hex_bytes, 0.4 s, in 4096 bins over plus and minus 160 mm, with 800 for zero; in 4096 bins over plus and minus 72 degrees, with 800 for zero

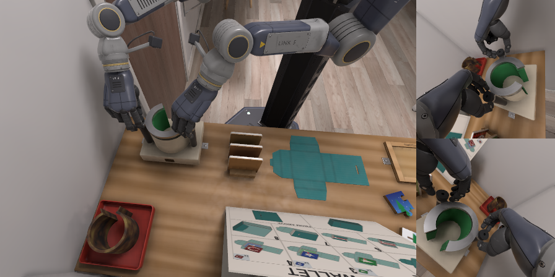R -203 472 341, 0 100 0, 10 0 -99, 29, tips 15 24 124, 24 69 125, 6 69 125, -10 40 66, -22 39 59. L -58 472 324, 0 100 0, 81 0 59, 29, tips 15 -25 124, 21 -69 126, 4 -69 125, -12 -70 122, -28 -72 109. Base. Camera 640, -2 86 50, 100 2 0

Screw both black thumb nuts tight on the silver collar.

80080080080080392FEF880E8D67C37F279A7DA8007A27D780180E7E27FF7FE7EF80380B8047FA7FF933F2B82969E77A7F48B77CC80D8567DA8008318037FC830800800800800
